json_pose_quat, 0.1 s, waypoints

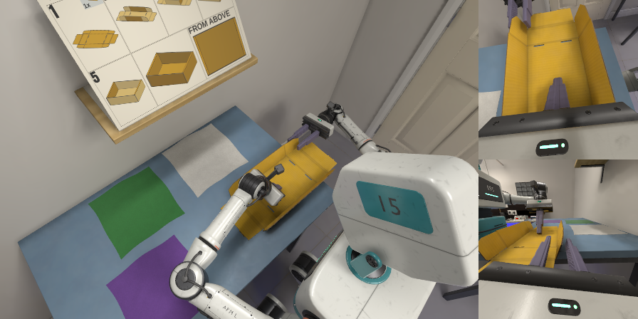R 472 -335 37, 9 100 0, 98 -8 -18, 38. L 398 -137 19, -5 -58 -81, -100 9 -1, 0. Base. Camera 183 332 969, 36 -41 -84, -73 -69 2
{"right": {"position": [0.472, -0.335, 0.037], "rotation": [0.522, -0.562, -0.430, -0.476], "gripper": 0.038}, "left": {"position": [0.398, -0.137, 0.019], "rotation": [0.224, 0.642, -0.702, 0.209], "gripper": 0.000}, "base": [0.000, 0.000, 0.000]}

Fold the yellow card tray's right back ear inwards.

{"right": {"position": [0.462, -0.338, 0.035], "rotation": [0.517, -0.559, -0.435, -0.480]}, "left": {"position": [0.400, -0.137, 0.012], "rotation": [0.220, 0.644, -0.703, 0.206]}, "base": [-0.001, 0.000, 0.000]}
